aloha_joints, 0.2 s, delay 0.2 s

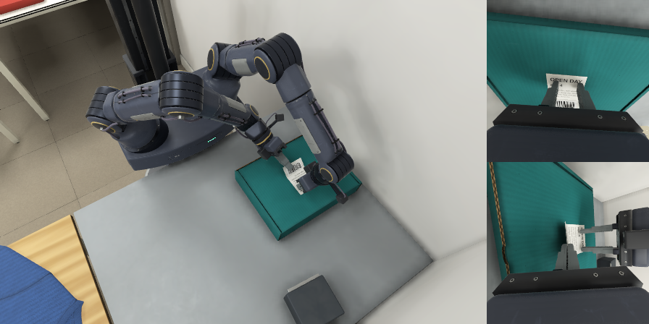R joints -43 69 18 103 56 -53 -124, 421 224 85, 72 33 -61, 64 0 77, 0. L joints -17 55 -34 77 6 70 -8, 500 237 79, -31 0 -95, 1 -100 0, 36. Torso joints 475. Base. Camera 781 -181 985, -43 27 -86, 52 85 0
[-0.290, 0.958, -0.595, 1.346, 0.105, 1.214, -0.138, 0.33, -0.744, 1.199, 0.318, 1.790, 0.973, -0.932, -2.169, 0.00, 0.475, 0.000, 0.000, 0.000]

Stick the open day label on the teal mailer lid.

[-0.285, 0.967, -0.593, 1.342, 0.108, 1.211, -0.139, 0.33, -0.743, 1.191, 0.320, 1.789, 0.983, -0.925, -2.181, 0.12, 0.474, 0.000, 0.000, 0.000]
